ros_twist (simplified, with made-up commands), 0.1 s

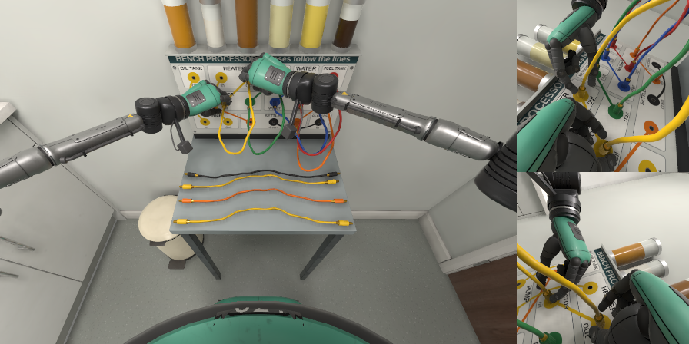R 646 22 248, 74 35 -57, 6 82 57, 11, tips 15 28 124, 15 66 125, 6 43 73, -10 41 63, -22 39 58. L 648 108 170, 67 -26 -70, -26 79 -55, 12, tips 15 -28 124, 15 -66 125, 7 -44 74, -10 -41 64, -21 -39 59. Base. Head 0 50. Camera 103 0 578, 59 0 -80, 0 -100 0

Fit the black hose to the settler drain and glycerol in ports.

right_twist: {linear: {x: -0.017, y: -0.020, z: 0.009}, angular: {x: 0.00, y: 0.00, z: 0.00}}
right_gripper: {position: 0.011}
right_thumb: {thumb_x: 0.000, thumb_y: 0.000, thumb_z: 0.000}
right_index: {index_x: 0.004, index_y: -0.012, index_z: 0.001}
right_middle: {middle_x: 0.000, middle_y: 0.000, middle_z: 0.000}
right_ring: {ring_x: 0.000, ring_y: 0.000, ring_z: 0.000}
right_little: {little_x: 0.000, little_y: 0.000, little_z: 0.000}
left_twist: {linear: {x: -0.013, y: 0.010, z: 0.015}, angular: {x: 0.00, y: 0.00, z: 0.00}}
left_gripper: {position: 0.011}
left_thumb: {thumb_x: 0.000, thumb_y: 0.000, thumb_z: 0.000}
left_index: {index_x: 0.006, index_y: 0.012, index_z: 0.001}
left_middle: {middle_x: 0.000, middle_y: 0.000, middle_z: 0.000}
left_ring: {ring_x: 0.000, ring_y: 0.010, ring_z: 0.001}
left_little: {little_x: 0.000, little_y: 0.000, little_z: 0.000}
cmd_vel: {linear: {x: -0.006, y: 0.000}, angular: {z: 0.00}}
head: {pan: 0.00, tilt: 0.00}
